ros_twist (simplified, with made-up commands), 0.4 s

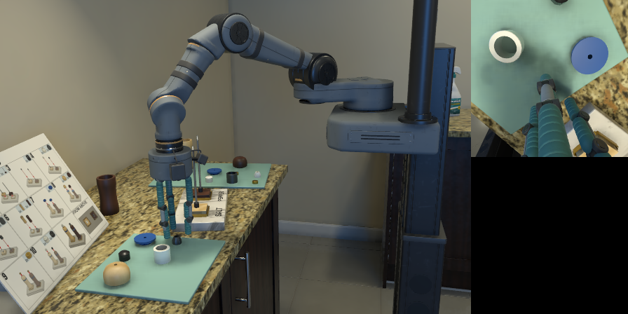R 492 394 47, 0 0 -100, 99 15 0, 44. Base. Camera 35 1336 512, 29 -92 -27, -96 -29 -4

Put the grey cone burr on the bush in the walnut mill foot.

twist: {linear: {x: 0.000, y: 0.001, z: -0.056}, angular: {x: -0.01, y: 0.00, z: 0.00}}
gripper: {position: 0.012}
cmd_vel: {linear: {x: 0.000, y: 0.000}, angular: {z: 0.000}}
